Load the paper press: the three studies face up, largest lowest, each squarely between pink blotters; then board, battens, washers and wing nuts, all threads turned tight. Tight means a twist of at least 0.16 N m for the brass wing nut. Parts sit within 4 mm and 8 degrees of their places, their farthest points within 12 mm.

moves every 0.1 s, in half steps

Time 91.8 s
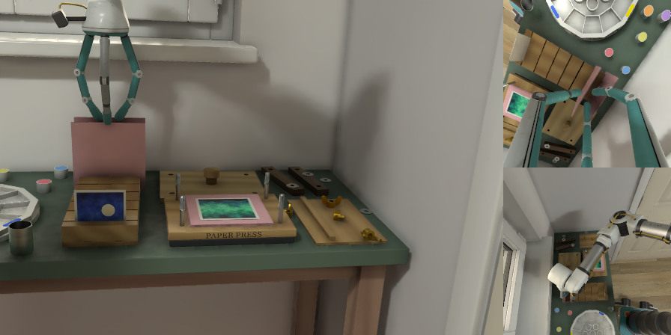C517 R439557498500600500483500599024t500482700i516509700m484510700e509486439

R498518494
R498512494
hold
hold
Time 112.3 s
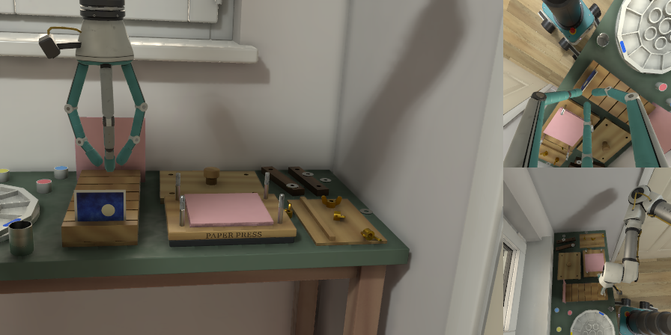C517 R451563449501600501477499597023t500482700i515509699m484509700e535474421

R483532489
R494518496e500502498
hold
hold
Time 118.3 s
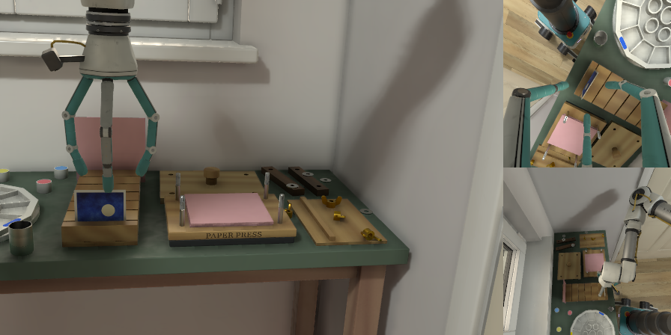C517 R453567449500600499483501599090t500448700i545526700m456525700e536475418

R520498503t500483500i515509500m484509500
R520498503t500483499i515509499m485509499
R520498501t500483499i515509499m485509499
R522500502t500483500i515509500m485509499
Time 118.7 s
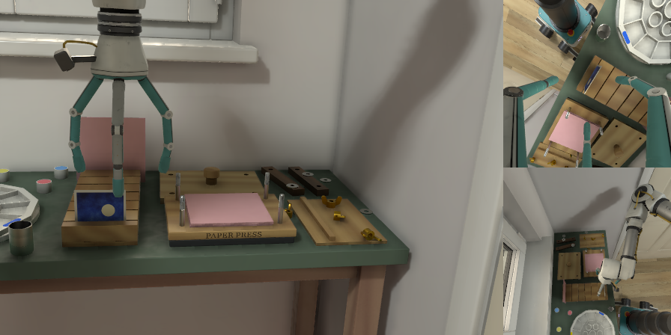C517 R456567449500600499483501599135t500426699i564537699m436537700e538473416

R522500502i511506500
R522500504t500494500
R522500504m498501500
R522500504
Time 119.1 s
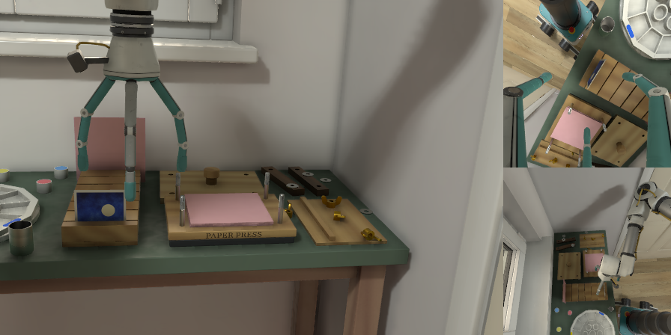C517 R461567450500600499483501599159t500414699i574543700m426543699e541472413

R522500504e511482489
R522502504498498498500
R522502504
R522502504
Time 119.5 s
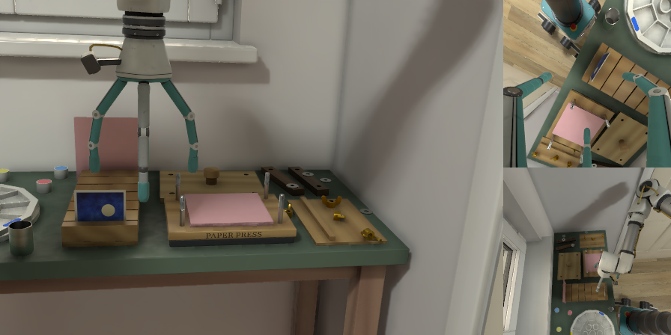C517 R465568451500600499483501598160t500414699i574543700m425543699e542469412

R524500502500500500500
R524500504
R524502504
R522502504
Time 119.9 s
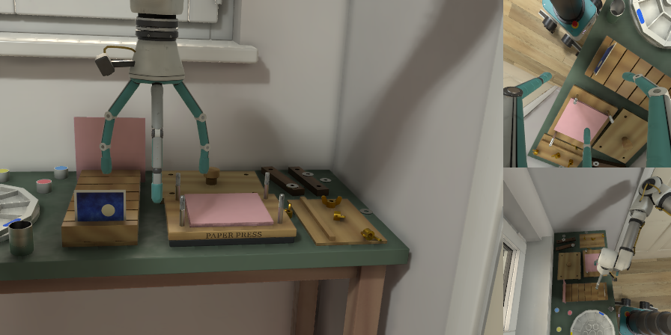C517 R469568452500600498483502598160t500414699i574543700m425543699e544468410

R522502504
R524502504
R524502504
R524502504
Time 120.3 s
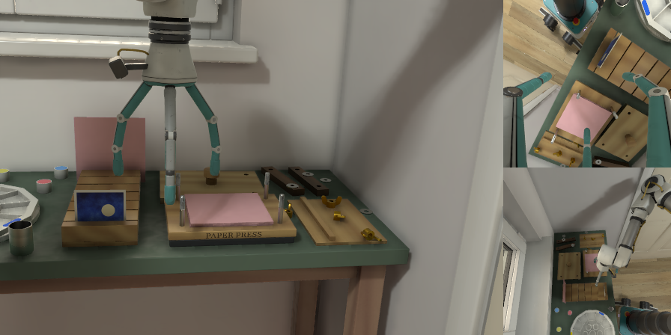C517 R474569453500600498483502598160t500414699i574543700m425543699e545466407

R522504504
R522504504
R524504504498498500500
R524502504
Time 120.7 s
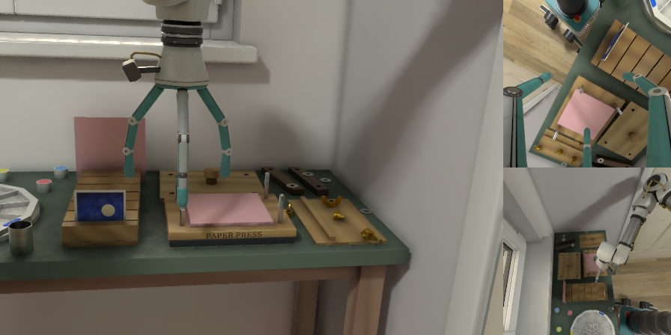C517 R478570454500600498482502598160t500414699i574543700m425543699e547465405

R522502504
R522502504
R522504504
R524504504
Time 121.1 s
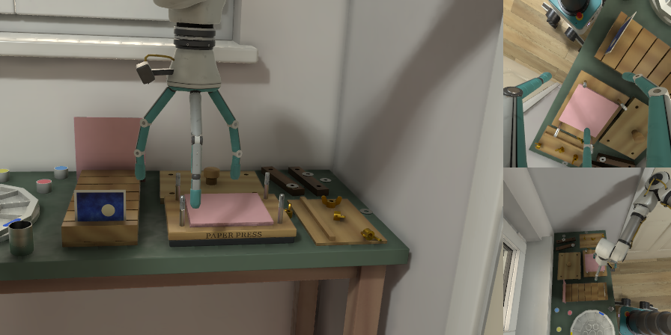C517 R482571455500600497482503598160t500414699i574543700m425543699e548464403

R522504504
R522504504
R524504504
R528506504
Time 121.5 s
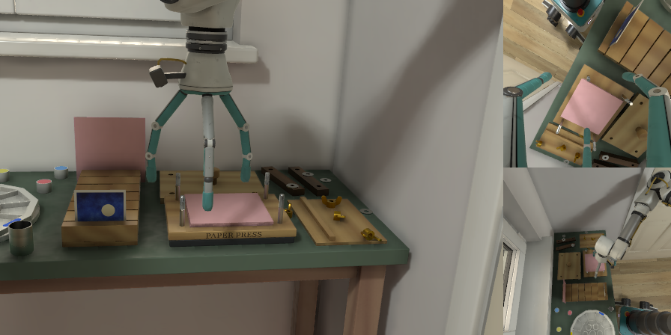C517 R486572456500600497482503598160t500414699i574543700m425543699e549463401

R540510507
R550516508498500498500
R549516510
R540514507
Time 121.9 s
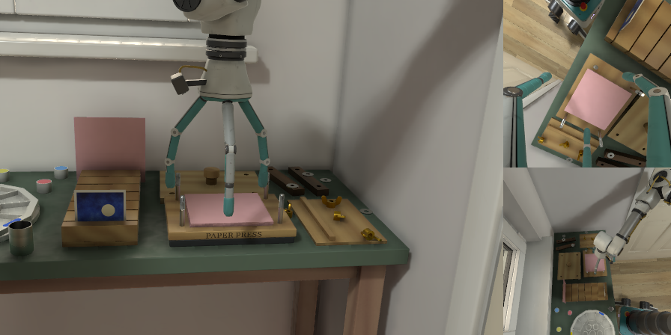C517 R494575457500600497482503598160t500414699i574543700m425543699e550462399

R524508504
hold
hold
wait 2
R498504498
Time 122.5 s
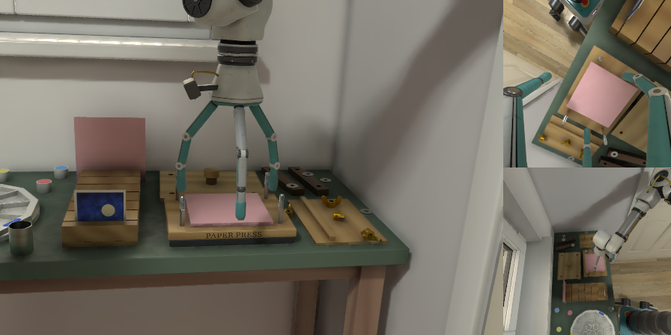C517 R497576458501600496482504598160t500414699i574543700m425543699e550462399

R498510498
R496520498
R496526498502498500500
R496528498e495506508
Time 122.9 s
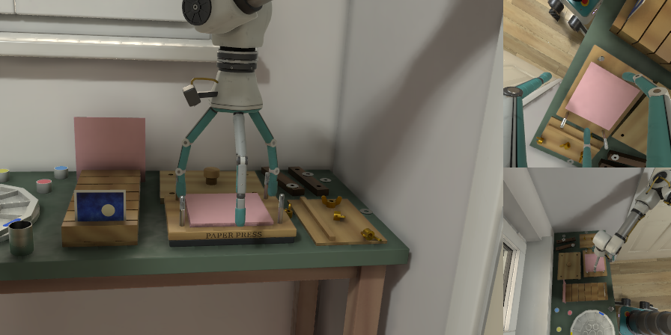C517 R497579458501600497482503598160t500414699i574543700m425543699e549463399

R498524498
R498516500500500500500
R498512498
hold
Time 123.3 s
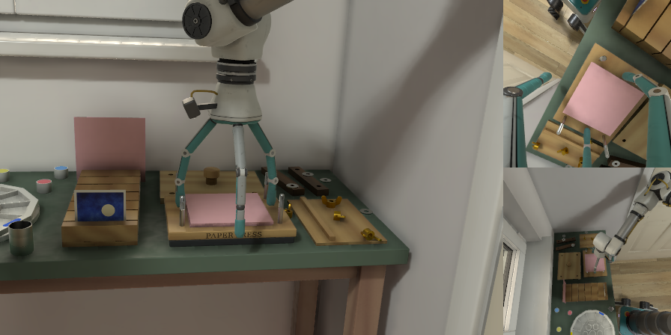C517 R497583458501600497481503598160t500414699i574543700m425543699e549464401

hold
hold
Rt500504500i498499500m503499500
Rt500509500i493496500m508496500
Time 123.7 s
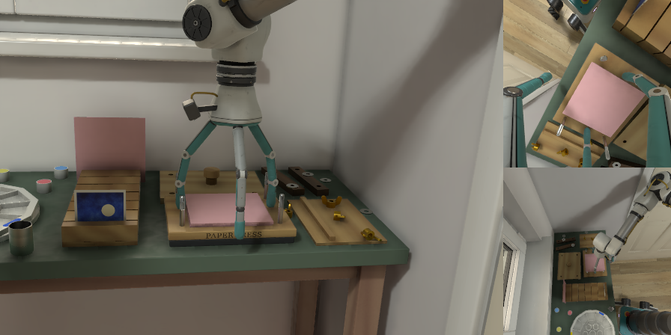C517 R497584458501600497481503598158t500415699i574543700m426543699e548465401

Rt500513500i490494500m511494500
Rt500511500i490494500m510494500
Rt500506500i501501500m499501500
Ri495499501m505498501
Rt500502501i493498502m507497502
